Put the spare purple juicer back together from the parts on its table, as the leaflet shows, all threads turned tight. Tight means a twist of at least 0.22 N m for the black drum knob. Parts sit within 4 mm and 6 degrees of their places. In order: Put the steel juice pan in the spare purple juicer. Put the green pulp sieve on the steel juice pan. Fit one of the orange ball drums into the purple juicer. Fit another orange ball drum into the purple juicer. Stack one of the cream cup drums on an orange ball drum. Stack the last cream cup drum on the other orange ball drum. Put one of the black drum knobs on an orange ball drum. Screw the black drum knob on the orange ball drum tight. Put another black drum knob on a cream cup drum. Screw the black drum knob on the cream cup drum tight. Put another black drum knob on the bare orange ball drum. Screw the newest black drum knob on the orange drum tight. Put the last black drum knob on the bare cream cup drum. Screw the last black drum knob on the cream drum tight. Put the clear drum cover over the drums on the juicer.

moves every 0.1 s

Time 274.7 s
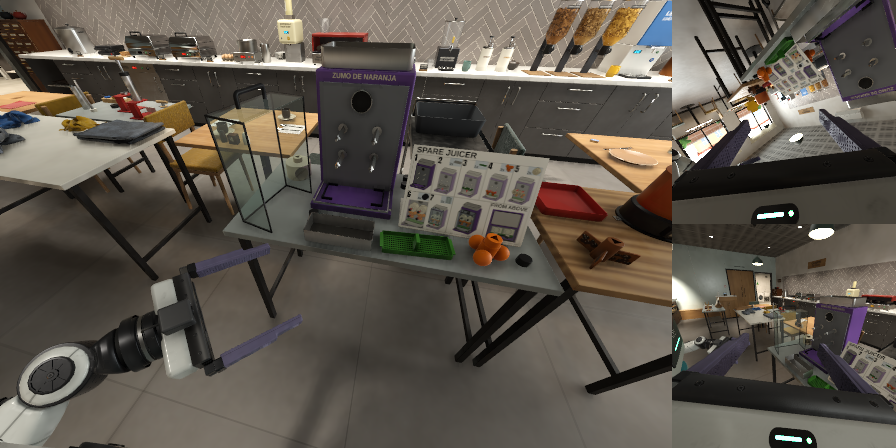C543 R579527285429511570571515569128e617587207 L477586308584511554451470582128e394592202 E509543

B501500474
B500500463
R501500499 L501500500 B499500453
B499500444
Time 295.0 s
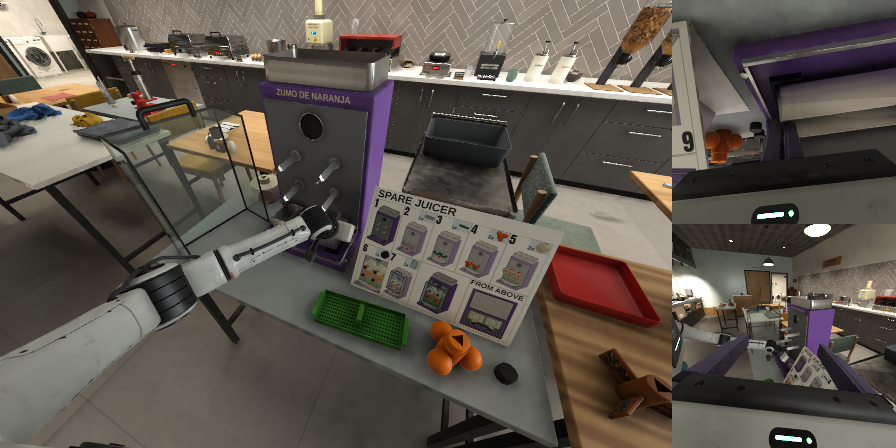C543 R579527285429511570571515569128e617587207 L506636390527572564408499540003e431581298 E509543

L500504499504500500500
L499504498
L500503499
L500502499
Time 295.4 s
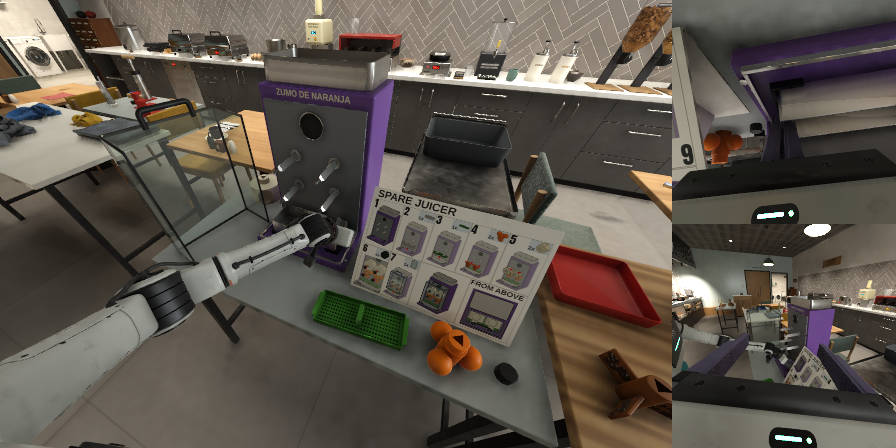C543 R579527285429511570571515569128e617587207 L506638389528570566408499540003e430583296 E509543

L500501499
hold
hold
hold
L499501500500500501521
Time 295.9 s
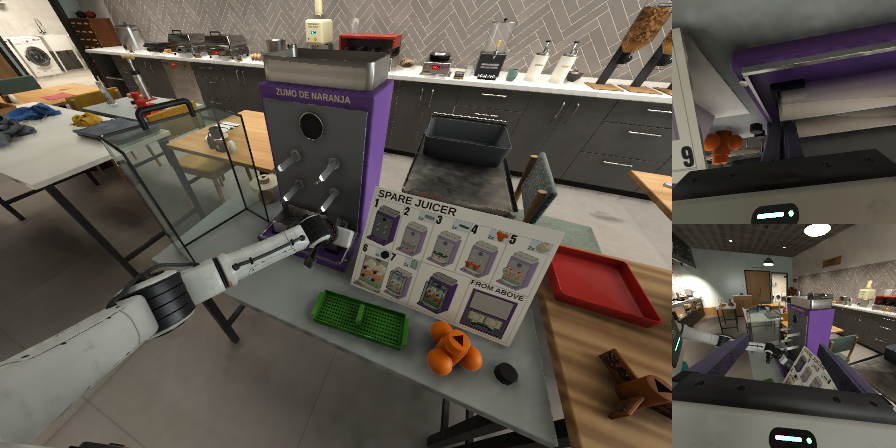C543 R579527285429511570571515569128e617587207 L506638389528569566408499540003e430583296 E509543

hold
L499501500500500501500
hold
L500500500
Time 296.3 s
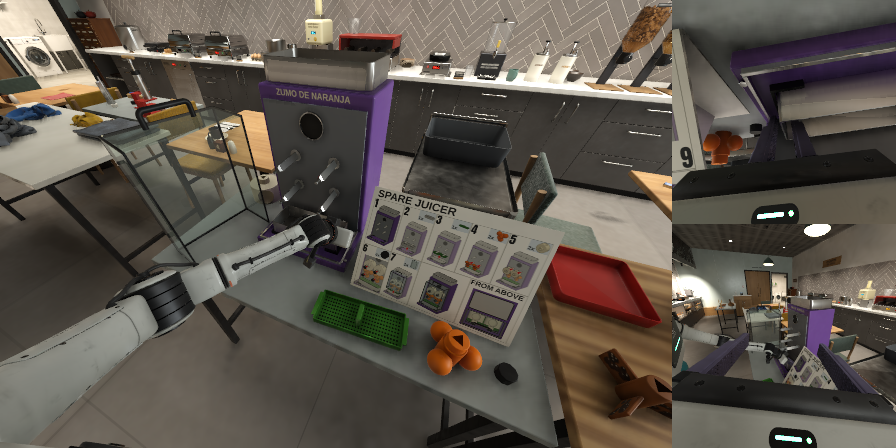C543 R579527285429511570571515569128e617587207 L506639389528570566408499540024e430583296 E509543

hold
hold
hold
L496489490500500500522
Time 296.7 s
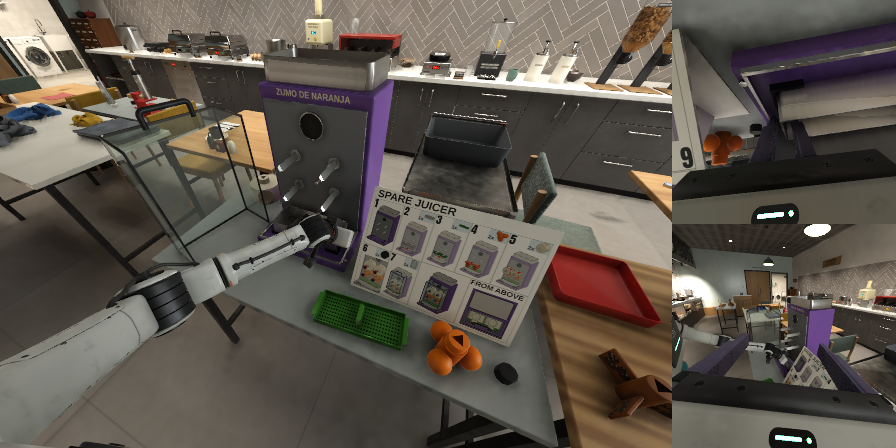C543 R579527285429511570571515569128e617587207 L506638388528570566408498540024e430583296 E509543

L492479479500499500500
L489475471499498499500
L490478466499497499500
L492488457499495500500e481510485
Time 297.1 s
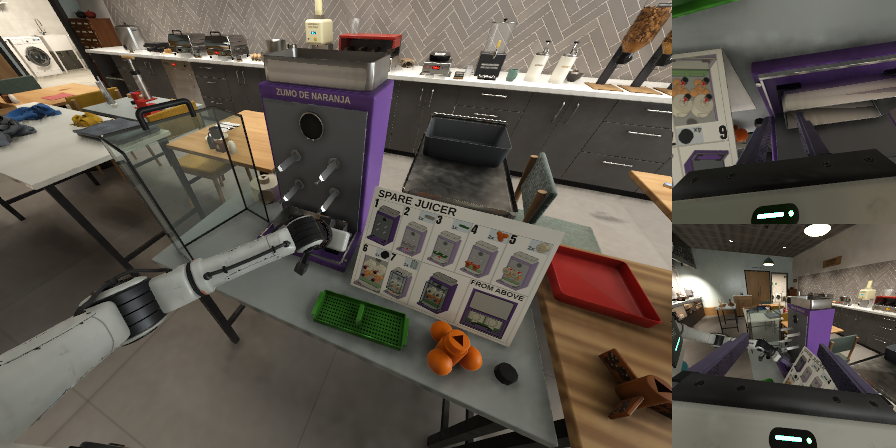C543 R579527285429511570571515569128e617587207 L501628375526570567407499537046e420584293 E509543

L495498449500493500500e487516481
L499504445500493500500e493518481
L504507444500495500500e499519481
L510508444499497500500
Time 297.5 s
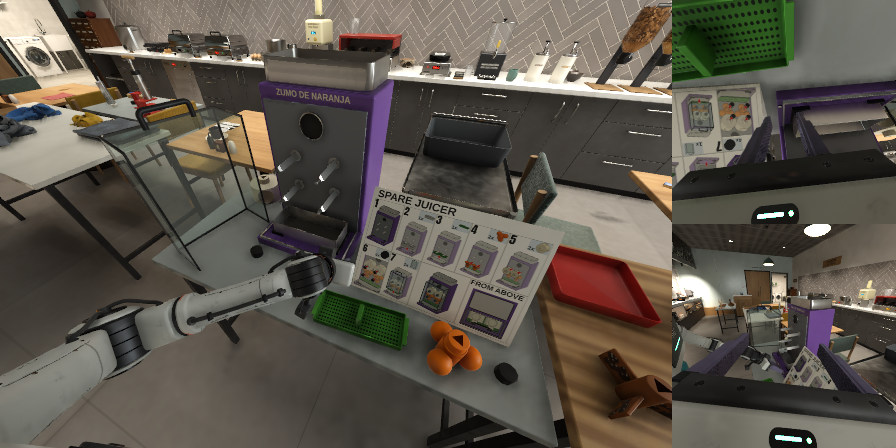C543 R579527285429511570571515569128e617587207 L502630351520570569404499529046e416591285 E509543

L513508445499498500500
L515509446500500500500
L516509448
L515509451500502500500
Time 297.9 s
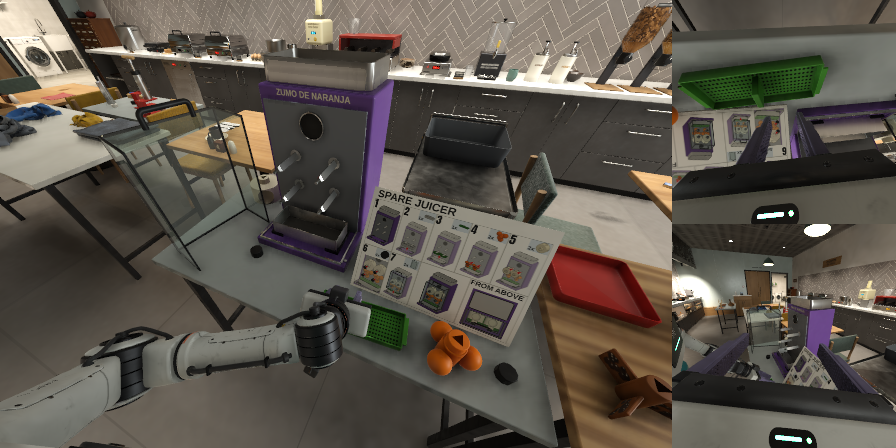C543 R579527285429511570571515569128e617587207 L507633331520570569404500529046e420598278 E509543

L513509456500503500500
L510507465
L508505474500502500500
L505502486
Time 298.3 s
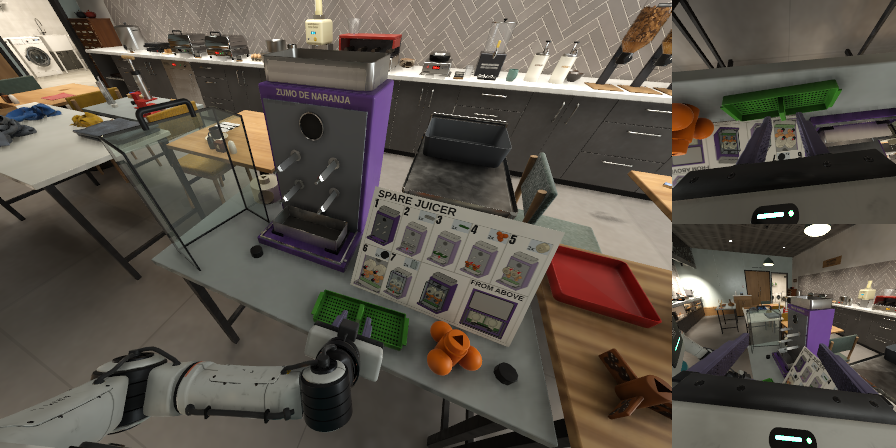C543 R579527285429511570571515569128e617587207 L512636314523569568405500532046e423603272 E509543

hold
hold
hold
L503509508
L505518516
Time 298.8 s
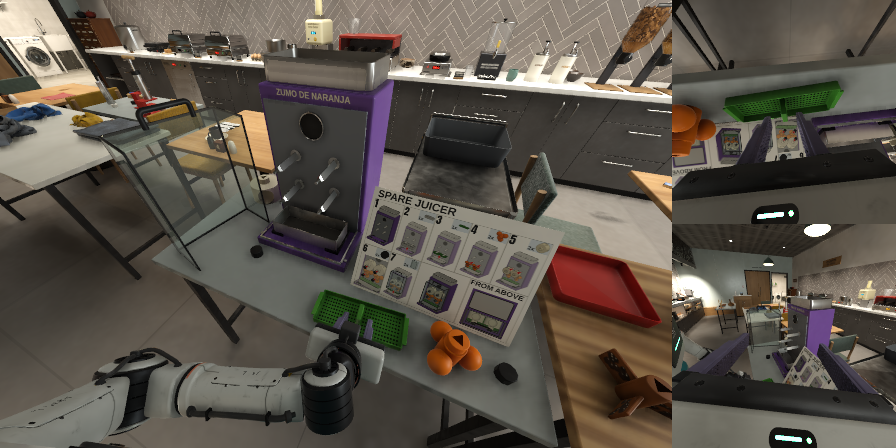C543 R579527285429511570571515569128e617587207 L513638315523569568405499532046e423603272 E509543

L506520519499500499500
L506518517
L505514514
L504510510
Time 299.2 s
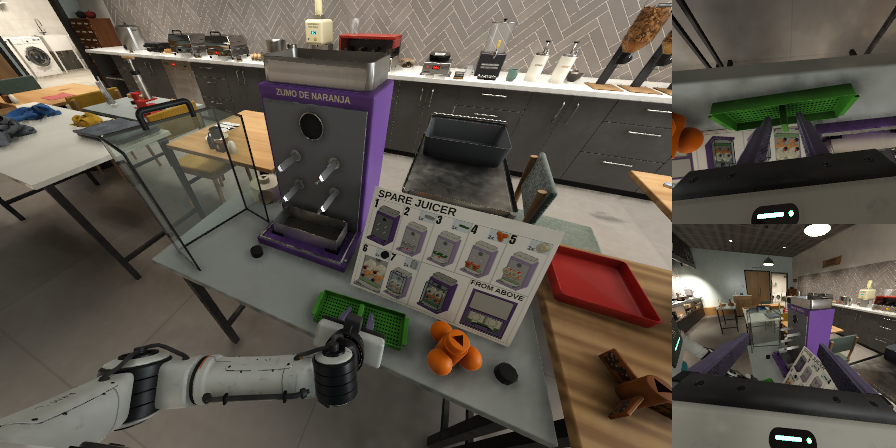C543 R579527285429511570571515569128e617587207 L515646322523570568405500532046e425603273 E509543

L502505506
L500502502
hold
hold
L500500499500500500460
